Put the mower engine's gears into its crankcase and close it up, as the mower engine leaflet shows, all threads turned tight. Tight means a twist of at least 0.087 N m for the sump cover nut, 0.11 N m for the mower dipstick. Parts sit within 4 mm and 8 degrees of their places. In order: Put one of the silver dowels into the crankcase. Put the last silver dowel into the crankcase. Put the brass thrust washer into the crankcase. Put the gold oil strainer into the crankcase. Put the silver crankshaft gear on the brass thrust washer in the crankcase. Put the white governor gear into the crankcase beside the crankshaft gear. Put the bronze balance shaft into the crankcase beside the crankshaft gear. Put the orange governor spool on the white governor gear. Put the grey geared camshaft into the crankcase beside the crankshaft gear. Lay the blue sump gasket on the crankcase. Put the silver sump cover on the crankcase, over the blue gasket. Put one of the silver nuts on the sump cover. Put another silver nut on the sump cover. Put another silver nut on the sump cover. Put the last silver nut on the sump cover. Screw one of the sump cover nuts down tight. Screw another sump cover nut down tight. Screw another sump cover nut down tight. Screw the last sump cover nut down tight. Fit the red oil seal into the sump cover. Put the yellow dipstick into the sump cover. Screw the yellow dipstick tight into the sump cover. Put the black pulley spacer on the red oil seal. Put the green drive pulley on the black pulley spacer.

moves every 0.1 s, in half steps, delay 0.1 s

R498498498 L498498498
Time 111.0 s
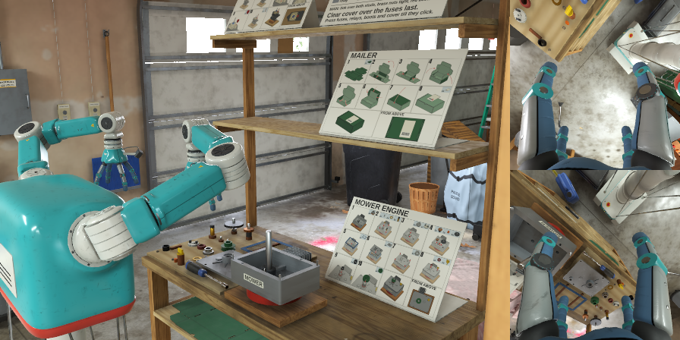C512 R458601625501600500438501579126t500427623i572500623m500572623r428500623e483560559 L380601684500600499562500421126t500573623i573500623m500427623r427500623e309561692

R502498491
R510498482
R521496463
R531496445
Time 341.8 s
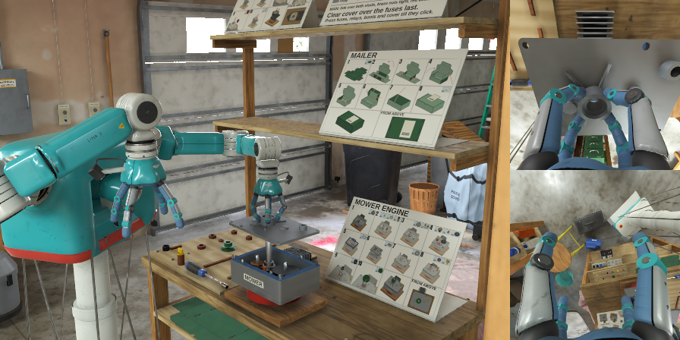C512 R446574494500600500532500595126t500427623i572500623m500572623r428500623e389550460 L509617631499600499600501492038t500525623i526500623m500473622r474500622e482569698

L498508500494496493500i466501479r534501479
L498512500494496493500i466501480r534501479
L496510501495498497500i466501480r534501479
L496510501i466501480r534501479
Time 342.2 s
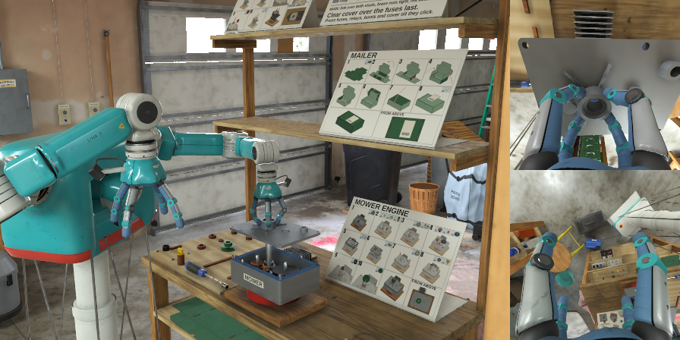C512 R446574494500600500532500595126t500427623i572500623m500572623r428500623e389550460 L509621631502600497600497495038t500525623i526500622m500473622r474500622e481570700

L496514501i466501480r534501479
L498518500i466501480r534501479
L498524500i466501480r534501479
L498528500i466501480r534501479
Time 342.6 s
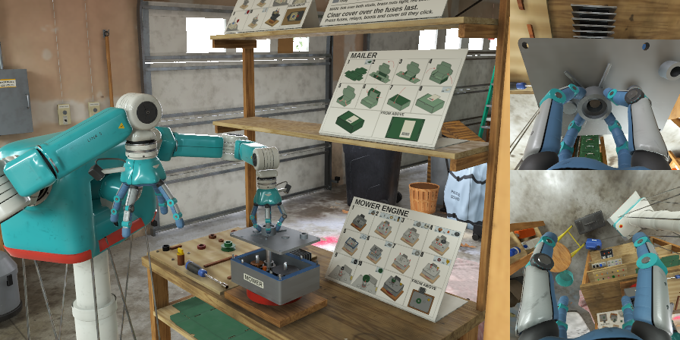C512 R446574494500600500532500595126t500427623i572500623m500572623r428500623e389550460 L509626631502600496600498495038t500525623i526500623m500473622r474500622e480573700

L496530501i466501480r534501479
L496528499i466501480r534501479
L496524499i466501480r534501479
L498518500i466502480r534501479
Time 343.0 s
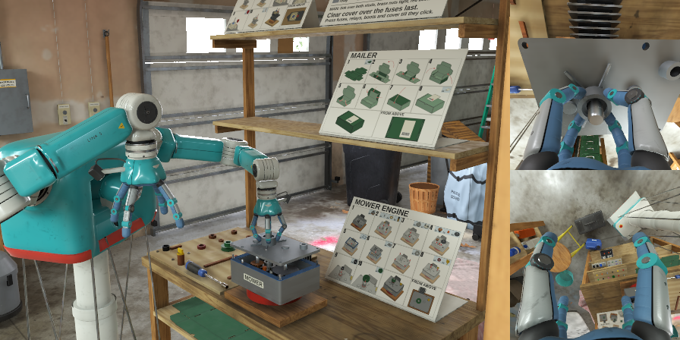C512 R446574494500600500532500595126t500427623i572500623m500572623r428500623e389550460 L509634631502600496600498495038t500525623i526500623m500473622r474500622e480577700

L498512500i466502480r534502479
L498504500i466502480r534502479
Li466502480r534502479
L496492501i466502480r534502479
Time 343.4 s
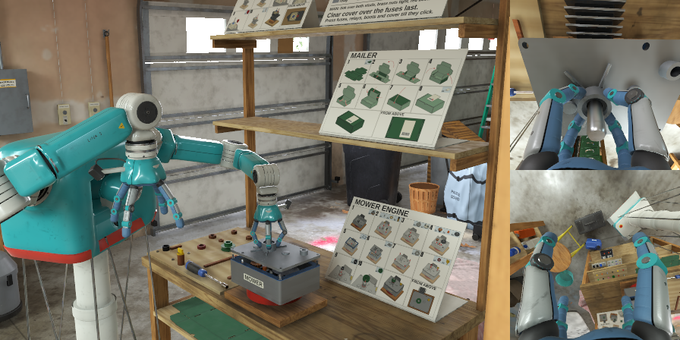C512 R446574494500600500532500595126t500427623i572500623m500572623r428500623e389550460 L509638631502600496600498495038t500525623i526500622m500473622r474500622e480579700

Li466502480r534502479
Li466502480r534502479
Li466502480r534502479
Li466502480r534502479
L496490501i466502480r534502479
Li466502480r534502479
L496490501i466502480r534502479
Li466502480r534502479
Li466502480r534502479
L496492501i466502480r534502479
L498498498500502500500i466502480r534502479
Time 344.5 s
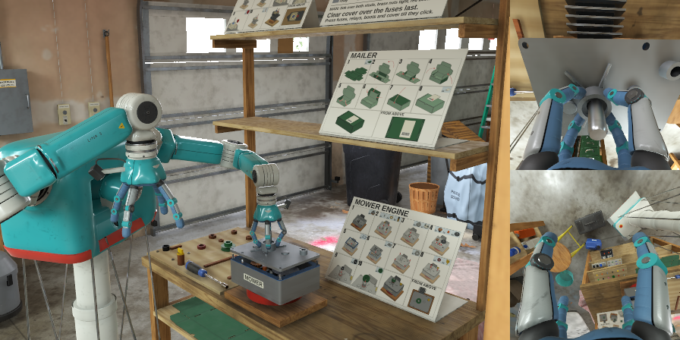C512 R446574494500600500532500595126t500427623i572500623m500572623r428500623e389550460 L509638631502600496600498495038t500525623i526500623m500474622r474500622e479579700

L498504498i466502480r534502479
L498506498500502498500i466502480r534502479
L498504498i466502480r534502479
L496506501i466502480r534502479
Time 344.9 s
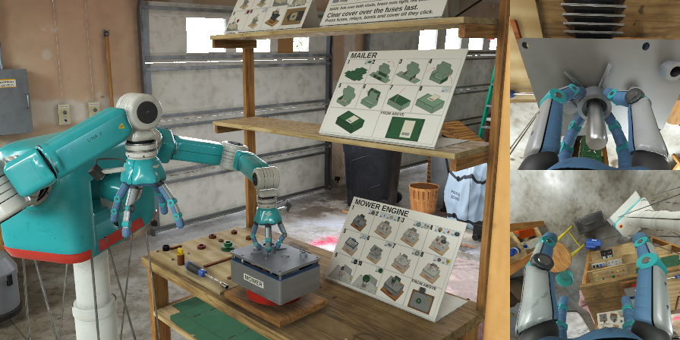C512 R446574494500600500532500595126t500427623i572500623m500572623r428500623e389550460 L509640631502600497600498494038t500525623i526500623m500473622r474500622e479580699

L496510501i466502480r534502479
L496510501i466502480r534502479
L498504500i466502480r534502479
L498498500i466502480r534502479
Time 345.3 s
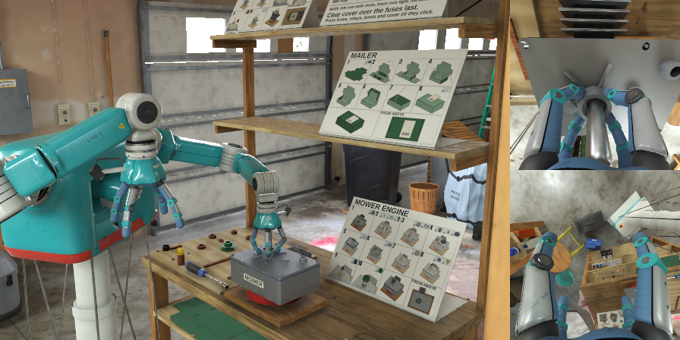C512 R446574494500600500532500595126t500427623i572500623m500572623r428500623e389550460 L509644631502600497600498493038t500525623i526500623m500473622r474500622e479582699

Li466502480m501534481r534502478
Li466502480m501534481r534502478
Li466502480m501534481r534502478
L498500500500500500500t500477489i470502484m501530485r530502483
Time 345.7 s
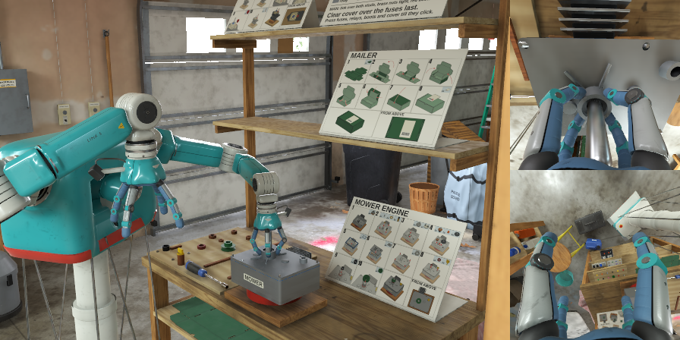C512 R446574494500600500532500595126t500427623i572500623m500572623r428500623e389550460 L509644631502600497600498493038t500525623i526500622m500473622r474500622e479582699

Lt500490496i486501495m500514495r514501494
Lt500501500i500500501m500500501r499500500
Lt500502500i502500500m500498500r498500500
Lt500503500i503500500m500497500r497500500
Lt500503500i503500500m500497500r497500500
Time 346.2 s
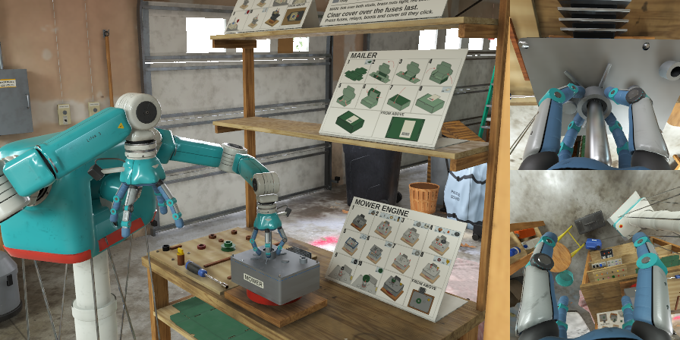C512 R445574494500600500532500595126t500427623i572500623m500572623r428500623e389550460 L509644631502600497600498493042t500527623i528500623m500471623r472500623e479582699

Lt500508500i507500500m500492500r493500500
Lm500493500
Li507500500m500496500
Li505500500
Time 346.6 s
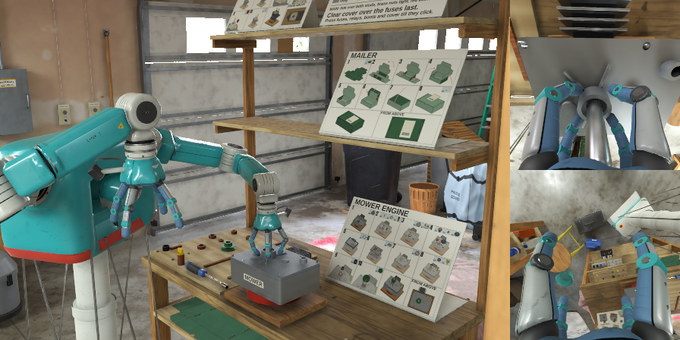C512 R445574494500600500532500595126t500427623i572500623m500572623r428500623e389550460 L509644631502600497600498493056t500534623i533500623m500465623r466500623e479582699

L498496500i504500500
L498484500i503500500
L498468500i501500500
L498462500i499500500
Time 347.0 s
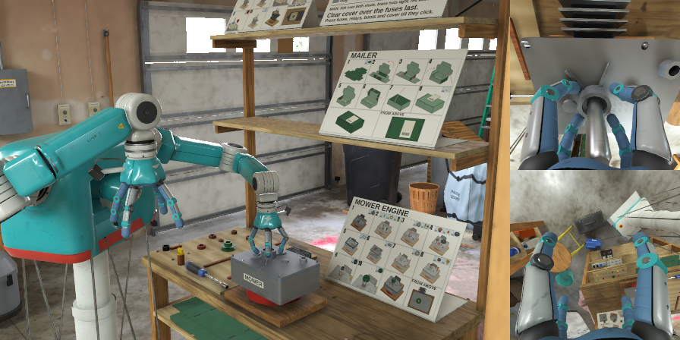C512 R446574494500600500532500595126t500427623i572500623m500572623r428500623e389550460 L509642631502600497600498493057t500535623i537500623m500465623r465500623e479582699

L498466502i498500500
L498478500
hold
L498496500
